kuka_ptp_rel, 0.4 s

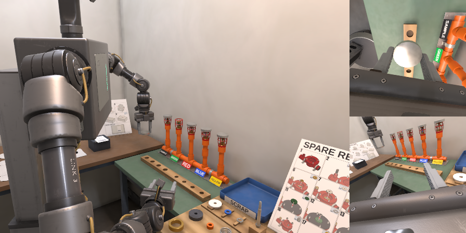R joints 9 36 -68 104 -1 18 -159, 333 -3 186, 31 95 1, 95 -31 0, 66. L joints 62 95 -97 103 -55 -5 -155, 262 630 191, 1 0 -100, 95 31 1, 57. Torso joints 901. Base. Camera 268 -837 668, 12 96 -25, 99 -12 1

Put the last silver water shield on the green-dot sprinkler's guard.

R: PTP_REL {A1 -0.05, A2 0.05, A3 0.00, A4 0.05, A5 0.03, A6 0.03, A7 -0.04}
L: PTP_REL {A1 6.94, A2 -6.95, A3 10.84, A4 -7.35, A5 -17.98, A6 2.47, A7 -0.57}
L: GRIP(47.4)
